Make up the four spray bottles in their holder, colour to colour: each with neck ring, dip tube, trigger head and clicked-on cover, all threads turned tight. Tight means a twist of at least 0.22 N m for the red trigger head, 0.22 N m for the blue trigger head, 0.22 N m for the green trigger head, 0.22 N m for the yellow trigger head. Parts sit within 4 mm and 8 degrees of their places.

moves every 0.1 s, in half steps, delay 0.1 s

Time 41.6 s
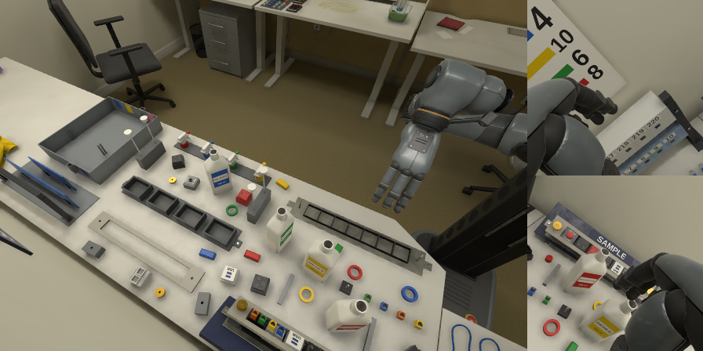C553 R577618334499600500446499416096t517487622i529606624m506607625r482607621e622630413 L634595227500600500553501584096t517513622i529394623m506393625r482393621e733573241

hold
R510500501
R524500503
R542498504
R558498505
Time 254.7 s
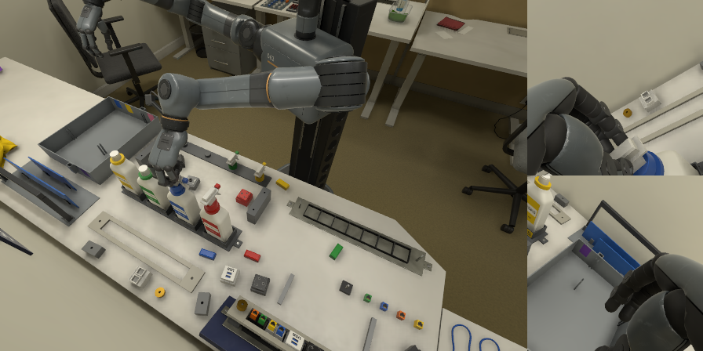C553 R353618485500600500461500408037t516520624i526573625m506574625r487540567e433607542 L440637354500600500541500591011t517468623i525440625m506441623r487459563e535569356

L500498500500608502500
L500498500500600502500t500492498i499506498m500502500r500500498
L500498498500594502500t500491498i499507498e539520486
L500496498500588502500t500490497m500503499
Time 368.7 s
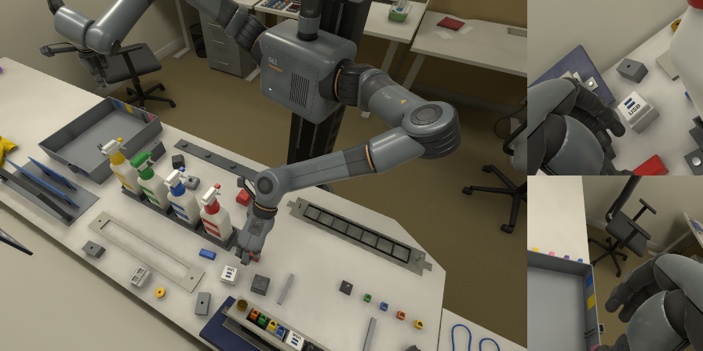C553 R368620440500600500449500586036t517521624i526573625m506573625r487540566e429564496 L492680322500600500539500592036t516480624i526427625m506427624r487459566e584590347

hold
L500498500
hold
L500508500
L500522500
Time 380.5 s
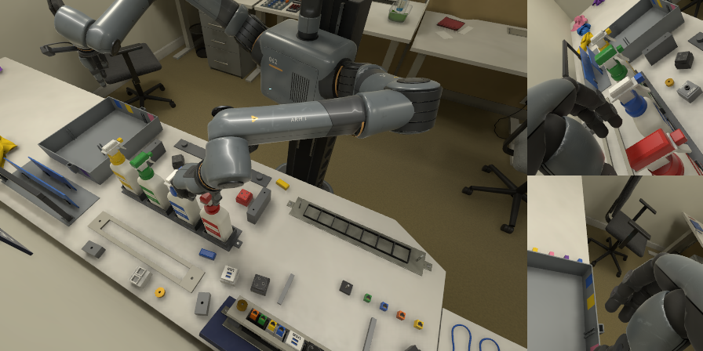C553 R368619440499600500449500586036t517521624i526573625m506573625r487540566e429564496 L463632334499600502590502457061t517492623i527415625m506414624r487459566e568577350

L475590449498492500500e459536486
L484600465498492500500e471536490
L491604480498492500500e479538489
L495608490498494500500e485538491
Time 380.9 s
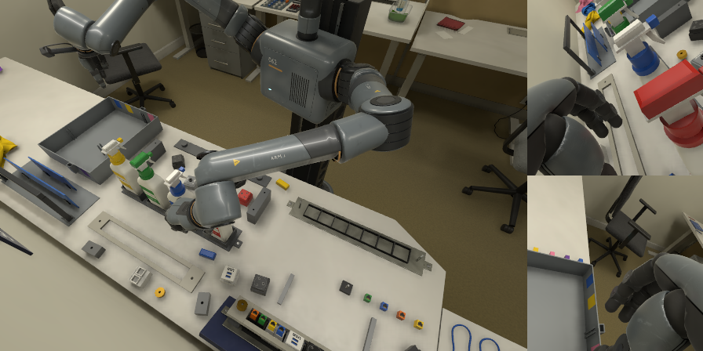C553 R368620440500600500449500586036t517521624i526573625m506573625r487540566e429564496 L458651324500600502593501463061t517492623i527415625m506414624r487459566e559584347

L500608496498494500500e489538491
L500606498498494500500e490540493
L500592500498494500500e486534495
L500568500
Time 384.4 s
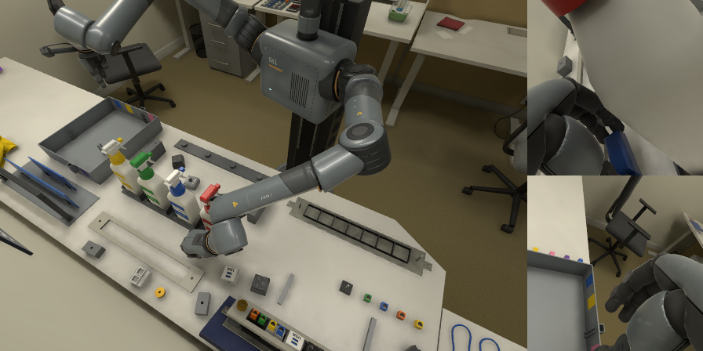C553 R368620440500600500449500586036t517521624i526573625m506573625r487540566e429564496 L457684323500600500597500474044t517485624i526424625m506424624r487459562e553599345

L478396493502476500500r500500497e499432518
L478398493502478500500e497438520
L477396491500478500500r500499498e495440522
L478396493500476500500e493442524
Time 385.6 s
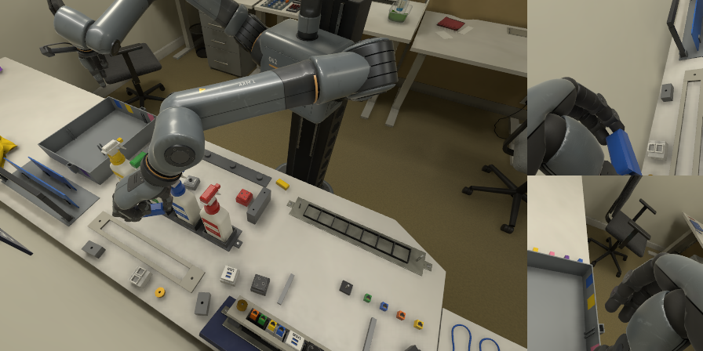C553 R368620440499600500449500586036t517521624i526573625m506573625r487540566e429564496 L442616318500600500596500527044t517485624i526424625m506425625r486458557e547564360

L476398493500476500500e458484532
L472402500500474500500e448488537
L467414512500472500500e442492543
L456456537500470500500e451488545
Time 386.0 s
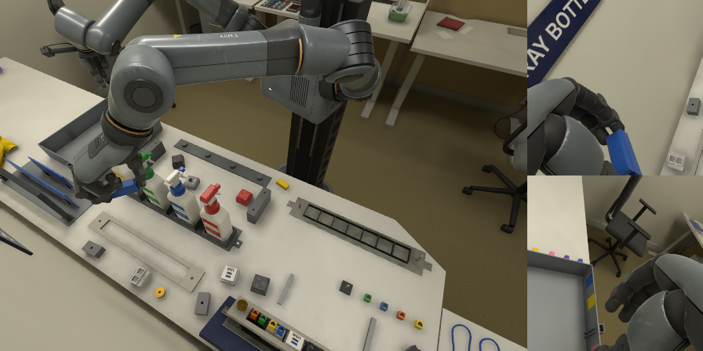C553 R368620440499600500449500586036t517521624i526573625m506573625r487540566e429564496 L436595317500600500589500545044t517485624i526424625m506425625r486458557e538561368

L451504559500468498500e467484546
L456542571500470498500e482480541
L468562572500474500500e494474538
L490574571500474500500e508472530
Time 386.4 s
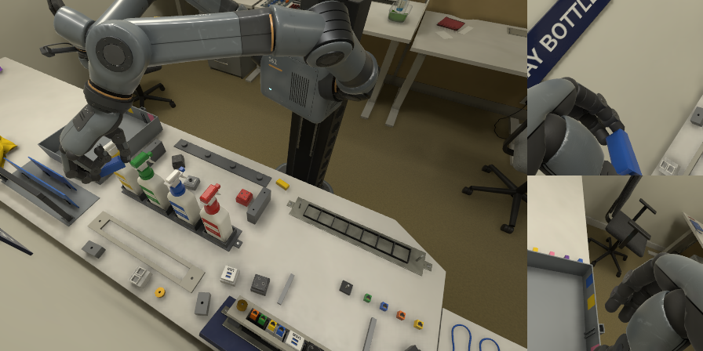C553 R368620440500600500449500586036t517521624i526573625m506573625r487540566e429564496 L427597330500600500577500564044t517485624i526424625m506425625r486458557e530557377

L510578568500474500500e516470527
L530578562500474500500e527472516
L545576557502476500500e534476504
L553574551502476500500e534482496
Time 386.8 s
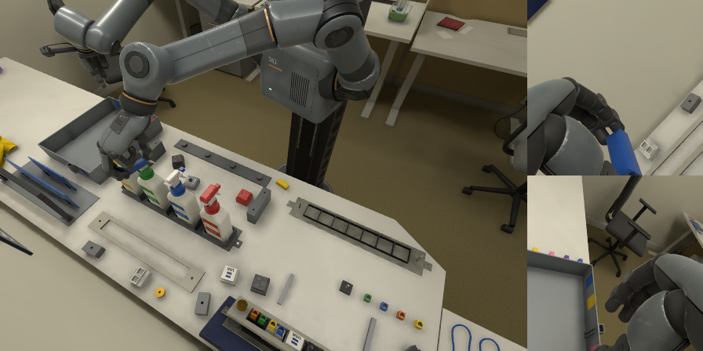C553 R368620440500600500449500586036t517521624i526573625m506573625r487540566e429564496 L430614344500600499563500578044t517485624i526424625m506425625r486458557e533551383

L553570547502478500500e529492488
L542556538502482500500e521500483
L528540526500488500500e512500491
L515520513
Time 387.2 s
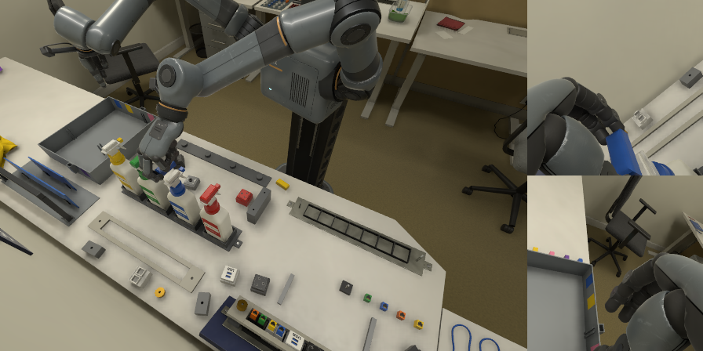C553 R368620440500600500449500586036t517521624i526573625m506573625r487540566e429564496 L440627353500600500551501586044t517485624i526424625m506425625r486458557e539549381

hold
hold
hold
L500508500502494500500
L498516500502490502500
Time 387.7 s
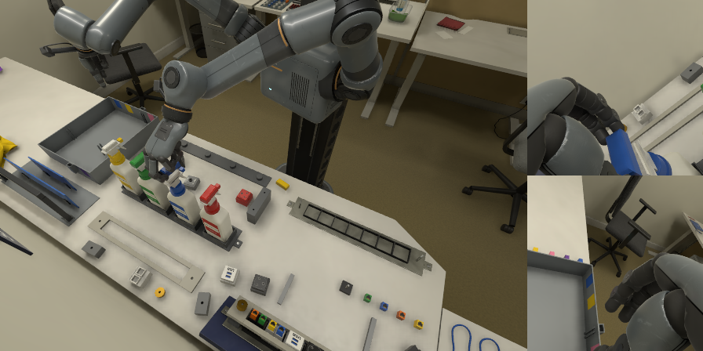C553 R368620440500600500449500586036t517521624i526573625m506573625r487540566e429564496 L441628355500600499550501587044t517485624i526424625m506425625r486458557e540548381

L498518500500488502500
L498518500500490502500
L500516500
L502516500500498500500
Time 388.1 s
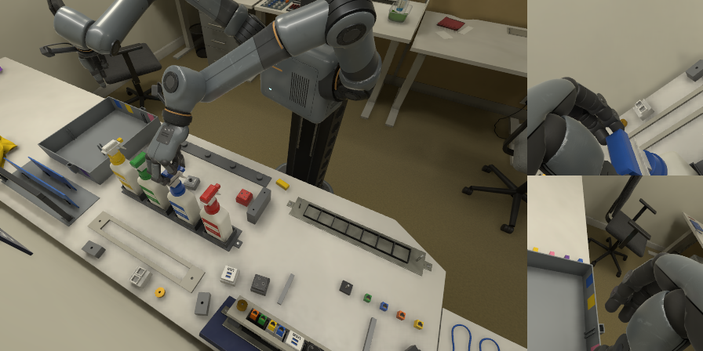C553 R368620440500600500449500586036t517521624i526573625m506573625r487540566e429564496 L440632355498600500543501590044t517485624i526424625m506425625r486458557e537549382

L500516500
L500516500
L500510500
hold
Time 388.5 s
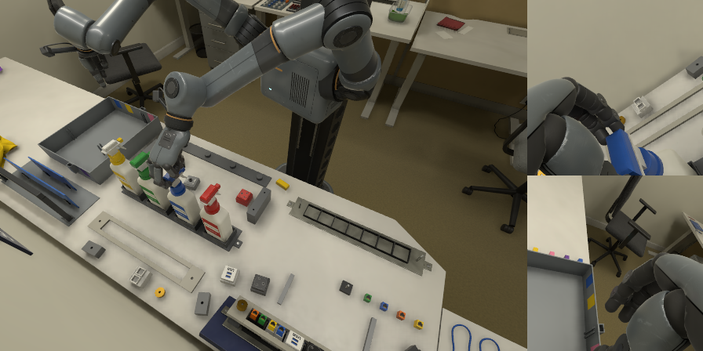C553 R368620440500600500449500586036t517521624i526573625m506573625r487540566e429564496 L440636355498600500542501591044t517485624i526424625m506425625r486458557e536550382

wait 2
Lt501492499i500504499m500503499
Lt500497500i500501500m500501500
Lt500501500i500499500m500499500
Lt500501500i500499500m500499500
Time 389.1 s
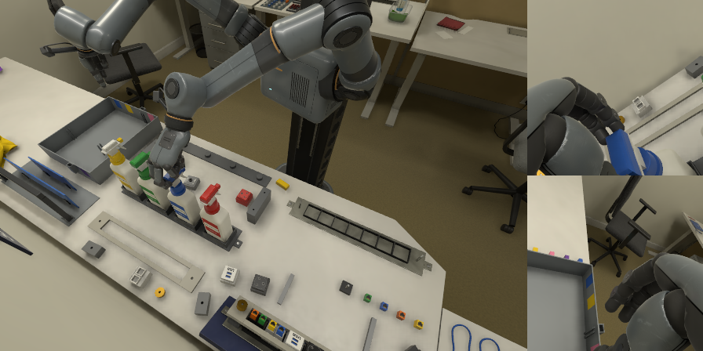C553 R368620440500600500449500586036t517521624i526573625m506573625r487540566e429564496 L440636355498600500542501591044t516485624i526424625m506424625r486458557e536550382

Lt500502500i500498500m500498500
Lt500503500i500497500m500497500
Lt500505500i501494500m500495500r500501501
Li500496500r500501505
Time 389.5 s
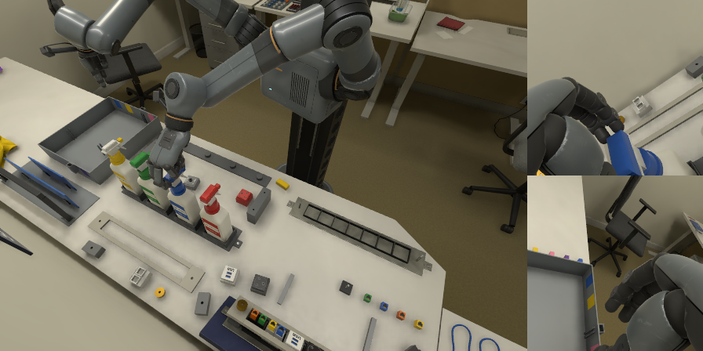C553 R368620440500600500449500586036t517521624i526573625m506573625r487540566e429564496 L440636355498600500542501591049t516487624i526422625m506422625r486458557e536550382

Lt501503500r500502506
Lr500501506
Lr500501505
hold
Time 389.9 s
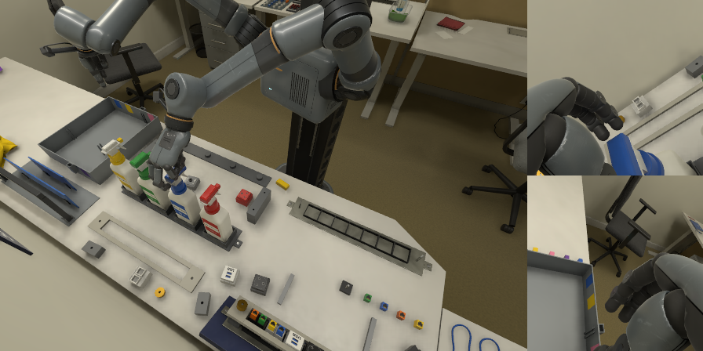C553 R368620440500600500449500586036t517521624i526573625m506573625r487540566e429564496 L440636355498600500542500591057t517491623i527418625m506418625r487460563e536550382

L500496500t500499500r500500502
L500478500500500498500
L500458500500504498500t500498500e512490505
L500466500498524498500t500498500e524492495
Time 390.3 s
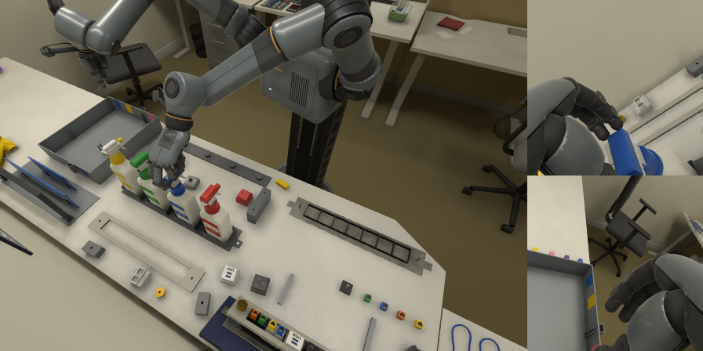C553 R368620440500600500449500586036t517521624i526573625m506573625r487540566e429564496 L440634355499600500542500591057t517491623i527418625m506418625r487460566e537550382

L500486502498548500500t500498500e535500474
L500498500500572500500e549512451
L500500500500590500500
L500500500500596502500
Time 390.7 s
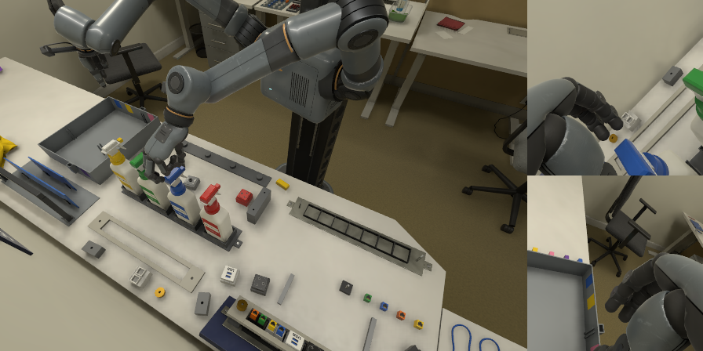C553 R368620440500600500449500586036t517521624i526573625m506573625r487540566e429564496 L440630355500600500570500572055t517489623i527418625m506418625r487460566e544550377

L500500500500596502500e548584401
L498498500500594502500e534618396
L500498496500592502500e511630413
L502498494500582502500e489608445
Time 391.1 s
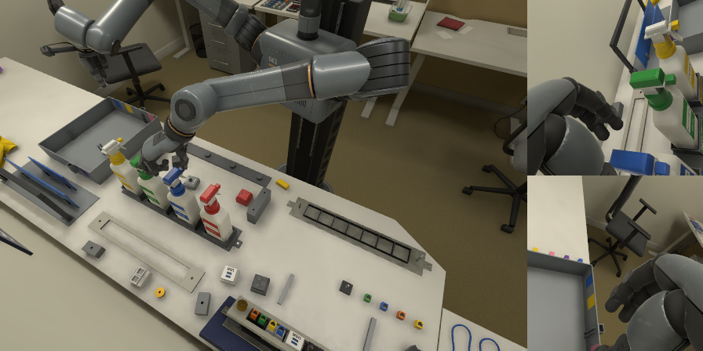C553 R368620440499600500449500586036t517521624i526573625m506573625r487540566e429564496 L440630356500600499600500508055t517489623i527418625m506418625r487460566e553567357

L502498498500568502500
L500498504502544500500
L500500504502520500500
L500500500500504500500
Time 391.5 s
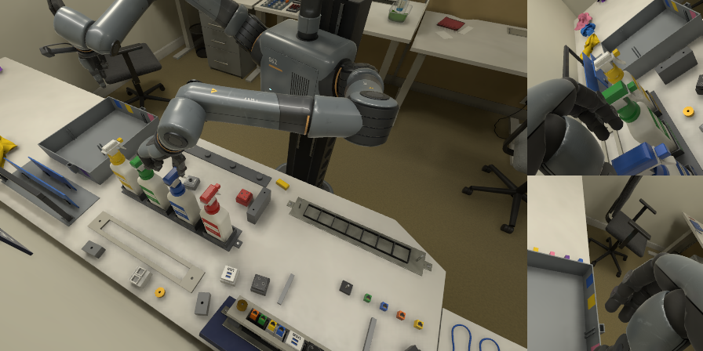C553 R368620440500600500449500586036t517521624i526573625m506573625r487540566e429564496 L440630355500600500591500459055t517489623i527418625m506418625r487460566e550583349

hold
Lt500499500m500501500
L500506500t500495500i500505500m500505500
L502516498
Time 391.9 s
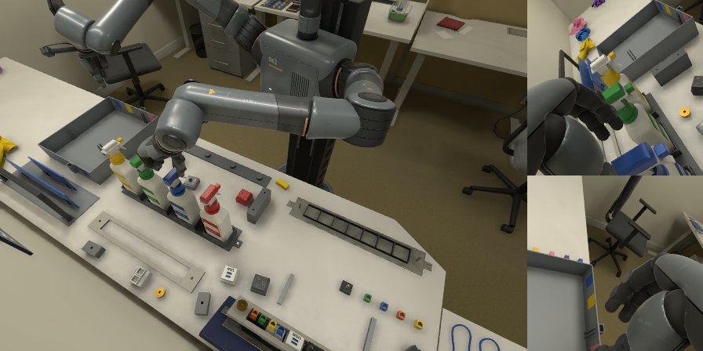C553 R368620440499600500449500586036t517521624i526573625m506573625r487540566e429564496 L440630355500600500591500458054t517489623i527418625m506418625r487460566e550584349

L502520498t500495500i500505500m500505500
L502518498t500496500i499505500m500505500
L500514500t500496500i499506500m500505500
L500512500t500496500i499506500m500505500
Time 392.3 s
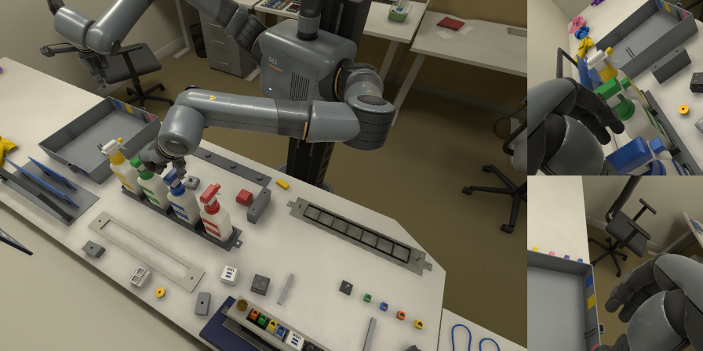C553 R368620440500600500449500586036t517521624i526573625m506573625r487540566e429564496 L440634355500600500591500458043t517483623i526424625m506425625r487460566e550585349

L500512500t500496500i499506500m500505500
L500512500t500496500i499506500m500505500
L500510500t500496500i499506500m500505500
L500506500t500496500i499506500m500505500
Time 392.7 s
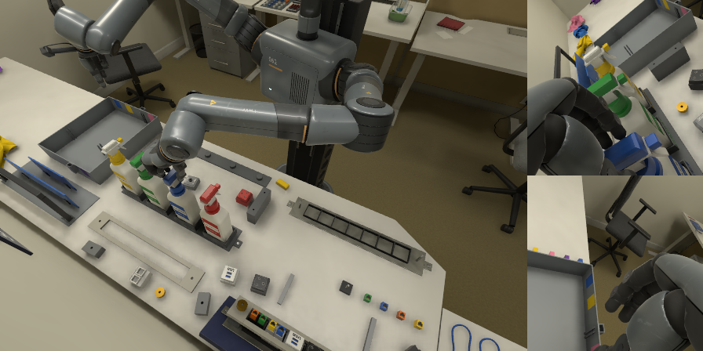C553 R368620440500600500449500586036t517521624i526573625m506573625r487540566e429564496 L440636355500600500591500458031t517479624i525432625m506431625r487460566e550586348

Lt500496500i499507500m500505500
Lt500496500i499507500m500505500
Lt500495500i499507500m500505500
Lt499500500i500502499m500505500
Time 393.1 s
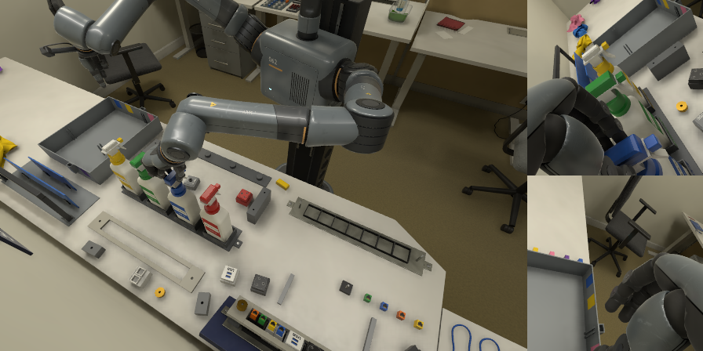C553 R368620440500600500449500586036t517521624i526573625m506573625r487540566e429564496 L440637355500600500591500458020t517475624i525439625m506437625r487460566e550587348

L502502500t500498500i500504499m500501500
L502504500t502480494i499511496m500508496r500500499
L500508500t504464486i498519493m500514492r500500497
L500510500t506456478i498524489m500519489
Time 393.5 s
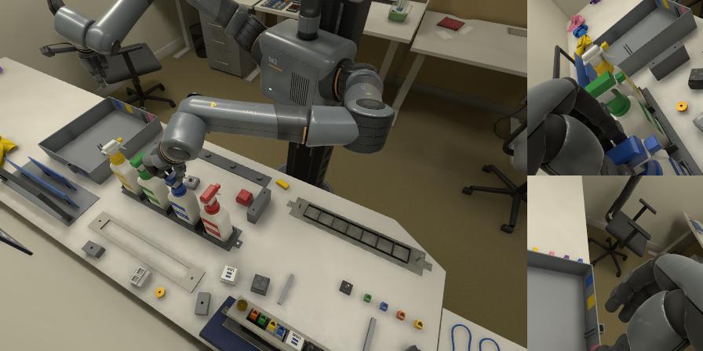C553 R368620440500600500449500586036t517521624i526573625m506573625r487540566e429564496 L440637355500600500591500458017t517474624i524442625m506440625r487460566e550587348

L500516500t506458479r500500497
L502522498t506458479i498525488m500520489r500500497e498500500
L502530498i498526488
L504538496t507459480r500500497
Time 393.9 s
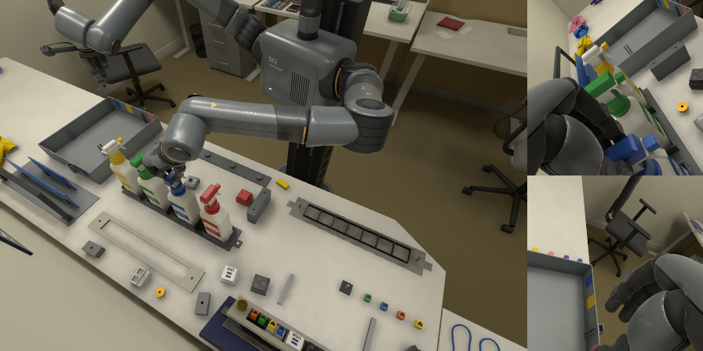C553 R368619440499600500449500586036t517521624i526573625m506573625r487540566e429564496 L440638355499600500591501458014t516471623i525441625m506440624r487460562e550587348

L504540496
Lr500499497
hold
hold
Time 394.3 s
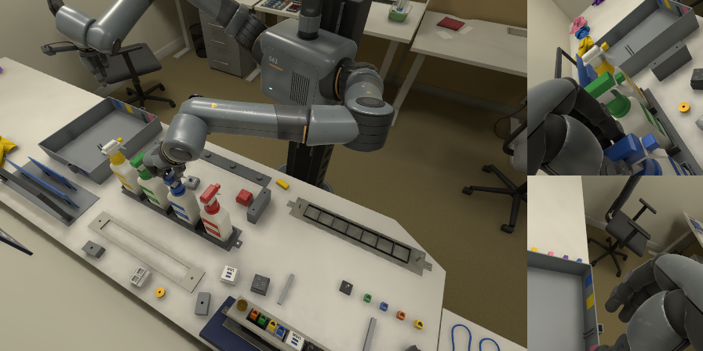C553 R368619441499600500449500586036t517521624i526573625m506573625r487540566e429564496 L440638355497600500591502458014t516471623i525441625m506440624r487459558e550587348

L506524496r500499499
L506508496
L504496496
L502486496
L502484500
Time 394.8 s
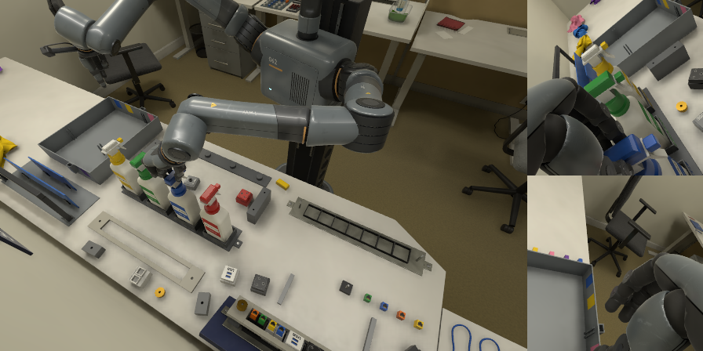C553 R368620440500600500449500586036t517521624i526573625m506573625r487540566e429564496 L440638355500600500591501458014t516472623i524442625m506440624r487458557e550587348

Lt506458479i498525488r500499499
R502498504 L500496502
R500500502 L498498500
hold
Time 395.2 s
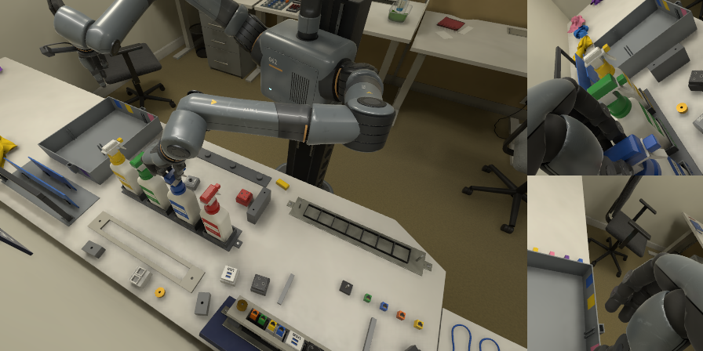C553 R368619440499600500449500586036t517521624i526573625m506573625r487540566e429564496 L441636355499600500591501458014t516472623i524442625m506440624r486457557e550586348

hold
L500508500
L502516500
L502514500
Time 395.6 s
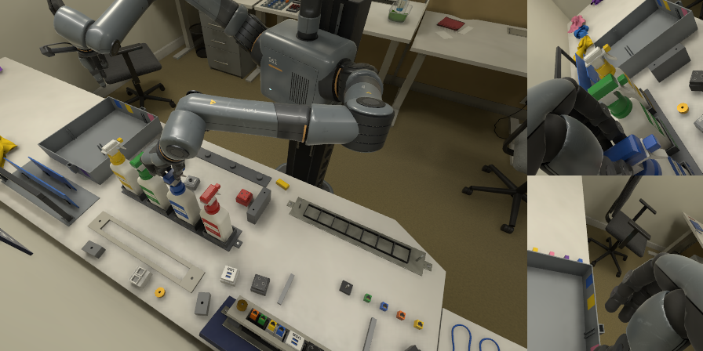C553 R368620440500600500449500586036t517521624i526573625m506573625r487540566e429564496 L440636355499600500591501458014t516472623i524442625m506440624r486457556e550586348

R500500498 L502504498
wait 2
Lt505467487i498519492m500516493
Lt501488497i499507498m500506498
Lt500501500i500499500m500499500
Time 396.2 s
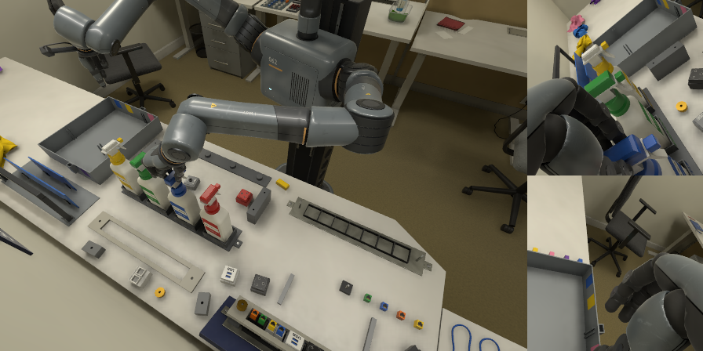C553 R368620440500600500449500586036t517521624i526573625m506573625r487540566e429564496 L440638355499600500591501458015t516472623i525442625m506440625r486457556e550587348

Lt500501500
Lt500501500i500498500m500498500
Lt500501500i500498500m500498500
Lt500504499i501493499m500494499r500501502
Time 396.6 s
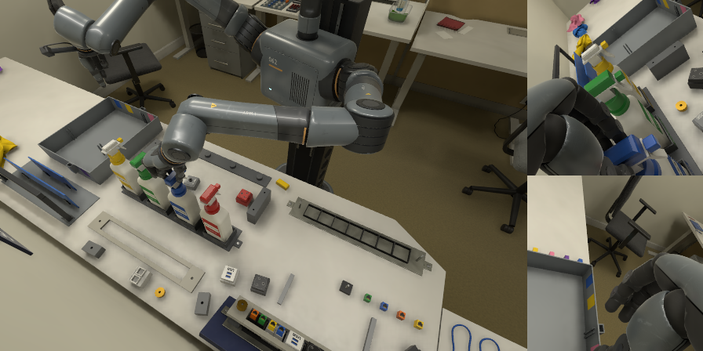C553 R368620440500600500449500586036t517521624i526573625m506573625r487540566e429564496 L440638355500600500591500458020t516475624i525439626m506438625r486457556e550587348

Lt501509500i501486499m500489500r500501505
Lt501506500i501489499r500501505
Lt501502501r500501505
Lt500499500i500499500m500499500r500501505
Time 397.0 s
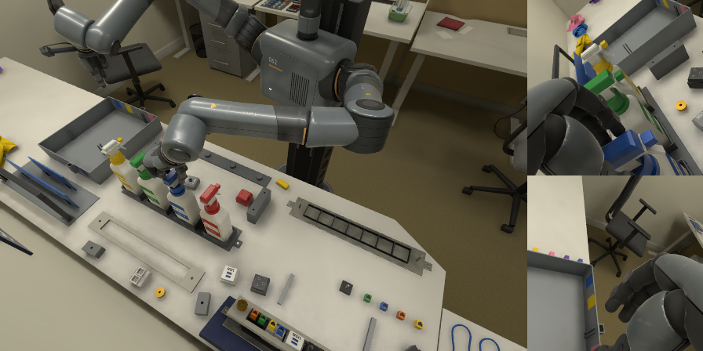C553 R368620440500600500449500586036t517521624i526573625m506573625r487540566e429564496 L441638355500600500591500458038t517481623i526427625m506427625r487458561e550587348

Lr500501504
Lt500499500r500501503
hold
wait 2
R500498500 L500496500
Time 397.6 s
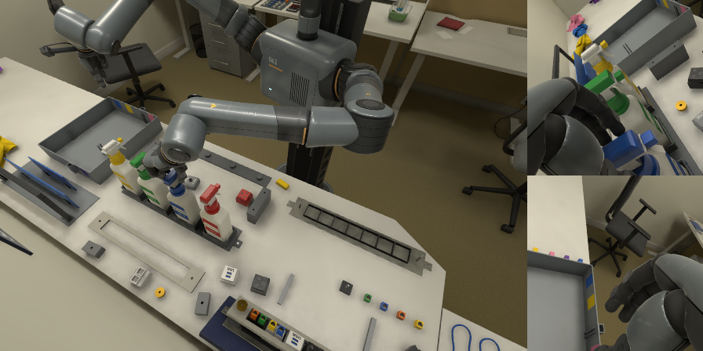C553 R368620440500600500449500586036t517521624i526573625m506573625r487540566e429564496 L440638355500600500591500458036t517480624i526427625m506427625r487460566e550587348

R500492500 L500480500
R502486500 L500458500e498482506
R502488500 L500432502e497470510
L502418502e497470512
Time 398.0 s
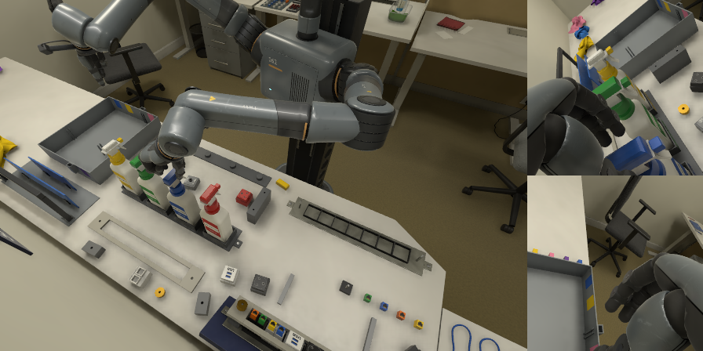C553 R368618440499600500449500586036t517521624i526573625m506573625r487540566e429564496 L440632354500600500591500458036t517480624i526427625m506427625r487460566e550585349

L502428502e495476510
L500450500
R500500500 L498474500
hold
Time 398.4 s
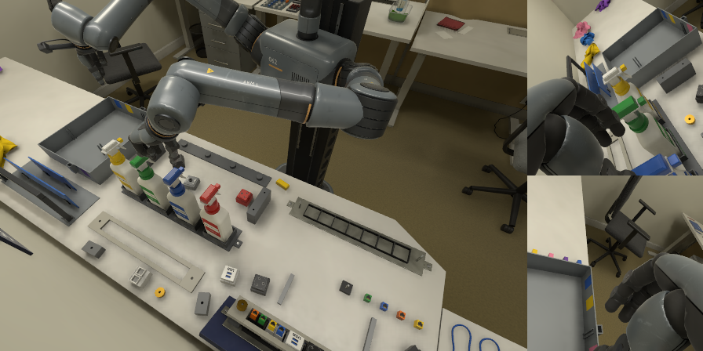C553 R368617440499600500449500586036t517521624i526573625m506573625r487540566e429564496 L440618355500600500591500458036t517480624i526427625m506427625r487460566e549580351

hold
hold
L502500500
hold
R502500500
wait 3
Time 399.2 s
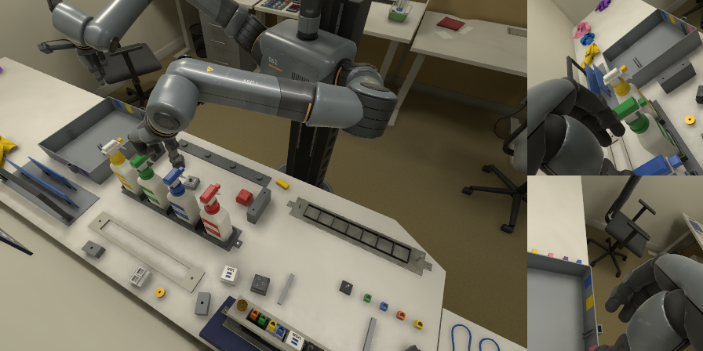C553 R368618440499600500449500586036t517521624i526573625m506573625r487540566e429564496 L441618355500600500591500458036t517480624i526427625m506427625r487460566e549580351

L517500487
L539500474
L562500460
L579498449e570502490
L589498445e576500494
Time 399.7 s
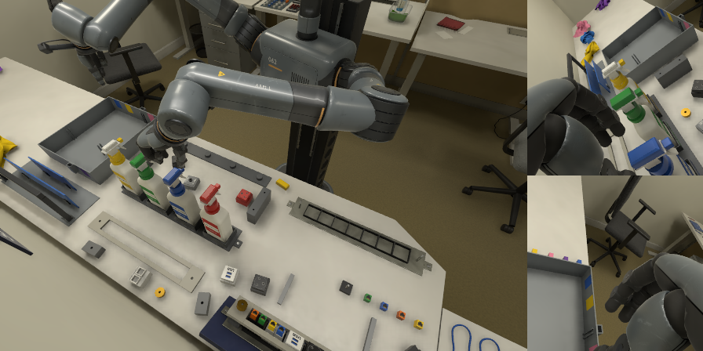C553 R368618440500600500449500586036t517521624i526573625m506573625r487540566e429564496 L448618350500600500591500458036t517480624i526427625m506427625r487460566e556581349

L589498445e574504496
L589500443e570508498
L589500443e566508502
L589502443e562508506
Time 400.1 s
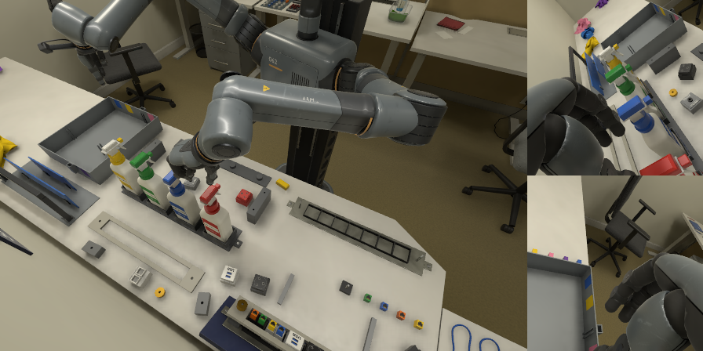C553 R368617440500600500449500586036t517521624i526573625m506573625r487540566e429563496 L467618337499600500591501458036t517480624i526427625m506427625r487460566e573582348

L589500443e557508509
L589498443e553506511
L589498443
L589500443
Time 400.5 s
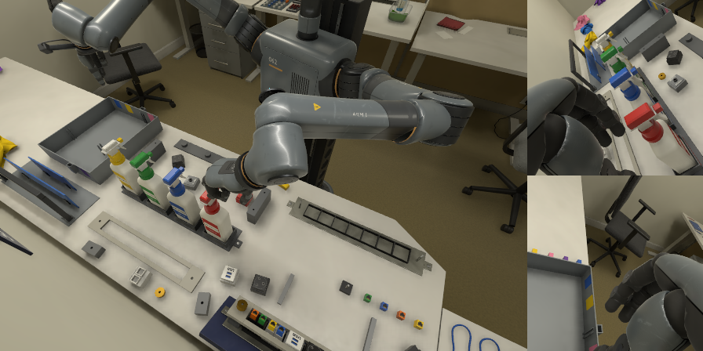C553 R368618440500600500449500586036t517521624i526573625m506573625r487540566e429564496 L487618325499600500591501458036t517480624i526427625m506427625r487460566e586583350

L587500443498500498500
L585500443
L581500447
L566500458500500500500
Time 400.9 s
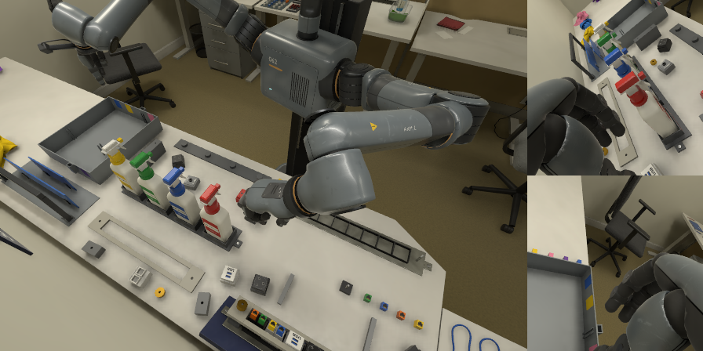C553 R368617440500600500449500586036t517521624i526573625m506573625r487540566e429563496 L506618313500600500591500458036t517480624i526427625m506427625r487460566e595585353

L544500471
L521500485
L506500496
hold
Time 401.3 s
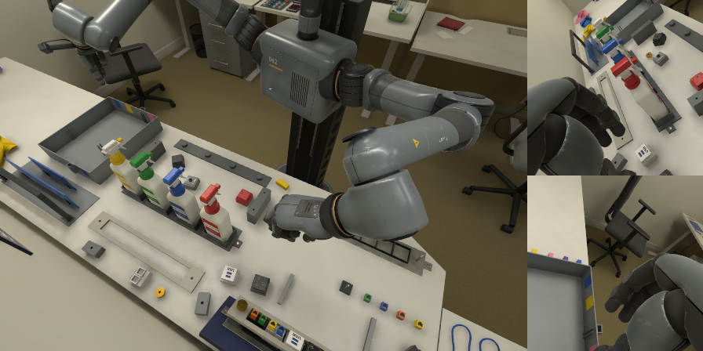C553 R368617440499600500449500586036t517521624i526573625m506573625r487540566e429563496 L517618306499600500591501458036t517480624i526427625m506427625r487460566e598586354

hold
hold
hold
R502500498500500498500
R507502486500492496500
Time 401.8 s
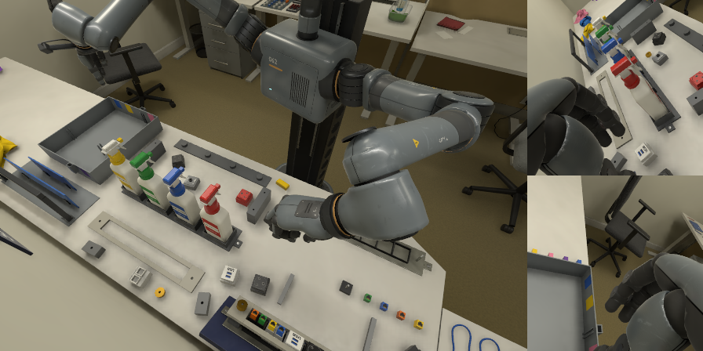C553 R368617440500600500449500586036t517521624i526573625m506573625r487540566e429563496 L517618306500600500591500458036t517480624i526427625m506427625r487460566e598586354

R520506463498478492500
R538510434495460486500
R559510408493444482500
R582512391493430478500
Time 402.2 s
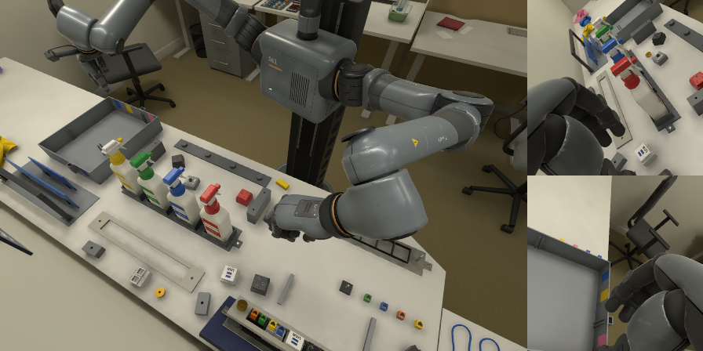C553 R375619429508600499432506573036t517521624i526573625m506573625r487540566e429563494 L517618306500600500591500458036t517480624i526427625m506427625r487460566e598586354

R607512378495414474500
R633512370495400474500e506492468
R659510371493390474500e508492467 Le498494502
R683508379491380476500e504496468
